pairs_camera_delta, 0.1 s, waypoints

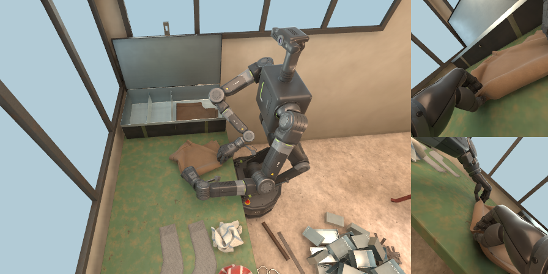R 99 149 1318, -37 71 59, -83 3 -56, 2, tips 15 35 125, 21 53 126, 1 52 126, -13 49 123, -28 49 109. L -89 217 1261, -22 28 93, 46 87 -15, 4, tips 16 -35 124, 22 -55 125, 3 -52 126, -12 -49 123, -28 -50 109. Base. Camera 1933, 0 -64 -77

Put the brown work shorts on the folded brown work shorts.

R: position x=+1 y=+1 z=+2 rotation rx=+0.1 ry=+0.1 rz=-0.1 grip=-2 thumb thumb_x=+6 thumb_y=+42 thumb_z=-22 index index_x=-3 index_y=-25 index_z=-12 middle middle_x=+4 middle_y=-13 middle_z=-7 ring ring_x=+0 ring_y=-1 ring_z=-1 little little_x=+0 little_y=+1 little_z=+0 | L: position x=+0 y=+2 z=+2 rotation rx=+0.0 ry=+0.3 rz=+0.1 grip=-4 thumb thumb_x=+4 thumb_y=-37 thumb_z=-20 index index_x=-2 index_y=+21 index_z=-10 middle middle_x=+2 middle_y=+12 middle_z=-6 ring ring_x=+0 ring_y=+1 ring_z=-1 little little_x=+0 little_y=+0 little_z=+0 | base forward=+0 left=+0 turn_left=+0.0
